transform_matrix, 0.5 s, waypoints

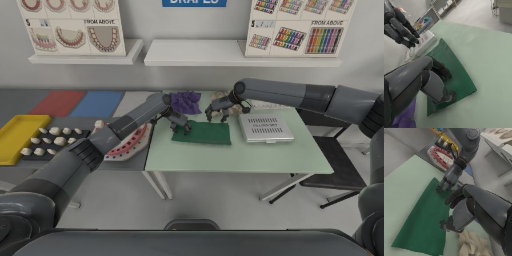R 589 -121 898, 0 0 -100, 24 97 0, 44, tips 16 17 123, 26 77 124, 6 77 125, -13 40 66. L 585 62 797, -1 -1 -100, 10 100 -1, 37, tips 16 -20 123, 26 -73 125, 6 -73 124, -13 -40 67. Base. Head 0 52. Camera 124 0 1421, 62 0 -79, 0 -100 0
right matrix: -0.972 0.236 -0.005 0.589 0.236 0.972 0.002 -0.121 0.005 0.000 -1.000 0.898; gripper: 0.044; thumb: 0.016 0.017 0.123; index: 0.026 0.077 0.124; middle: 0.006 0.077 0.125; ring: -0.013 0.040 0.066
left matrix: -0.995 0.098 -0.013 0.585 0.098 0.995 -0.011 0.062 0.012 -0.012 -1.000 0.797; gripper: 0.037; thumb: 0.016 -0.020 0.123; index: 0.026 -0.073 0.125; middle: 0.006 -0.073 0.124; ring: -0.013 -0.040 0.067
base: 0.000 0.000 0.000
head: 0.001 0.909

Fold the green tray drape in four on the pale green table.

right matrix: -0.972 0.236 -0.006 0.590 0.236 0.972 0.002 -0.121 0.006 0.000 -1.000 0.898; thumb: 0.016 0.016 0.123
left matrix: -0.995 0.098 -0.014 0.584 0.098 0.995 -0.003 0.058 0.013 -0.004 -1.000 0.793; gripper: 0.018; thumb: 0.018 -0.034 0.121; index: 0.025 -0.065 0.124; middle: 0.006 -0.066 0.123; ring: -0.013 -0.040 0.064
